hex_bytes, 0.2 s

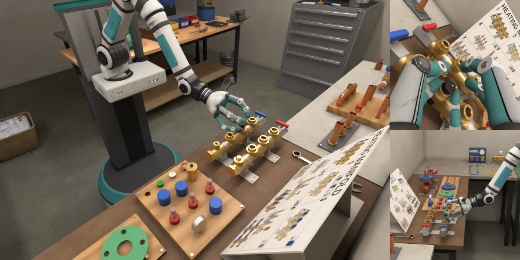R 152 480 676, 77 31 -55, -61 14 -78, 41, tips 0 -26 146, 25 -8 147, 15 21 146, -20 28 147, -29 -10 147. Base. Camera 585, -3 61 79, 100 5 0

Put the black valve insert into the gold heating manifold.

8058007FA800800800B3A8007D880380E7FA80080D80E8007E88248007D77FA7FD800800800
